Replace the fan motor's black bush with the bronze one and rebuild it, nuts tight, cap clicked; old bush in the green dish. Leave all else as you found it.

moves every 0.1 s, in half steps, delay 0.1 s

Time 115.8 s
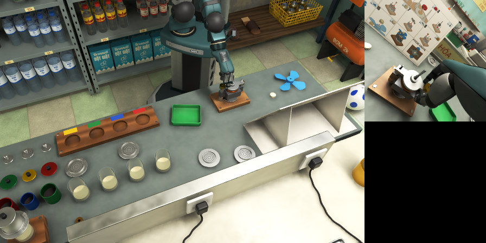C552 R545719473500600500533500405018t515525625i515572626m507543574e506625574

R499502446502504499500i501498500
R469500476500510500500i500501500
R453498480497512499500
R454500473498510501500t493502499
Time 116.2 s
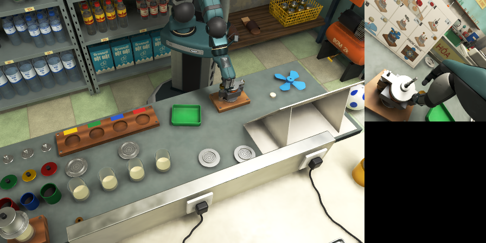C552 R544719465500600501530501404018t521523625i516568625m507543574e508627567

R461500510500506500500t490509498
R473500555t494513498
R501498556498496501500t499504499
R532498526500490500500t502500500
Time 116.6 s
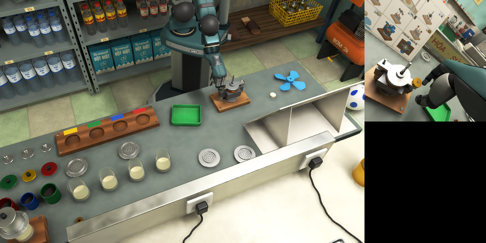C552 R536719470500600500525500403015t512526624i516569625m507543574e506626571

R547502520503488501500
R548502528503488501500i502494500
R540500492500492500500i502490499
R529500445i501489499
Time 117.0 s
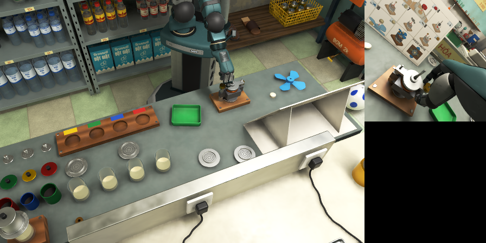C552 R545719474500600500532500405017t515525624i515572626m507543574e506625573

R499502446500504500500i500498500
R469502476500510500500i499501500
R453498480499512498500
R452500472500510500500t493502500
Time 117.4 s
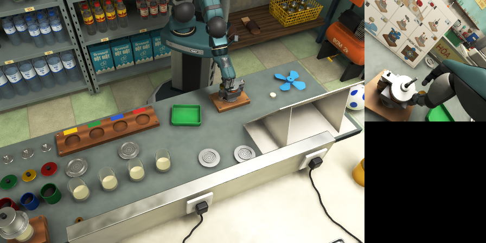C552 R543719465500600500529500404019t522521625i515568625m507543574e508627567

R460500508500506500500t491508499i500501500
R473498555t495512499
R503498555498496501500t500504500
R532500526500490500500t502500500
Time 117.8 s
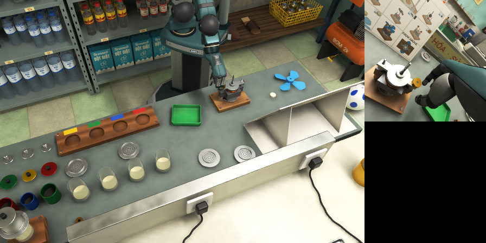C552 R536719470500600500525500403015t513526624i515569625m507543574e506626571

R547502520501488502500
R549502530500488500500i501495500
R540500492500492500500i502490499
R527500445502498499500i501490499
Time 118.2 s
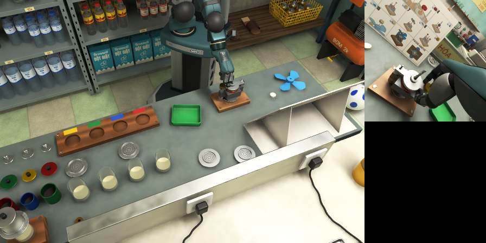C552 R545719474500600499533499405018t515525624i515572626m507543574e506625574

R499504446502504499500i500498499
R468502474500510500500i500501500
R453498480500512500500
R454500473500510500500t493502500
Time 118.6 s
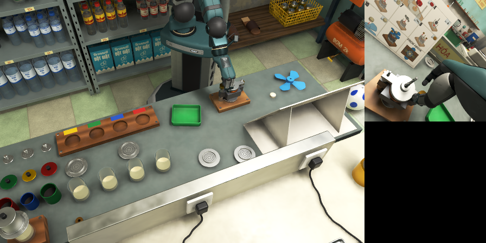C552 R543719465500600500529500404020t522521625i515568625m507543574e508627566

R461500510498506501500t491509499
R473498555t495512498
R501496556498496501500t499504499
R532500526500490500500t502500500
